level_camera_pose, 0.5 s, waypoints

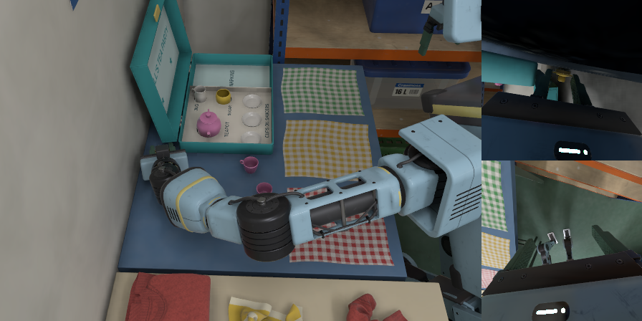R 547 782 1117, 0 100 0, 90 0 43, 110. L -205 927 861, -21 39 90, -97 -1 -23, 37. Base. Camera 948, 0 75 66, 100 0 0
R637696529500600500590500543110 L449732465479539590403499477037 B500500500

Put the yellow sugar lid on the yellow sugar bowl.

L451728458480538590402501478035
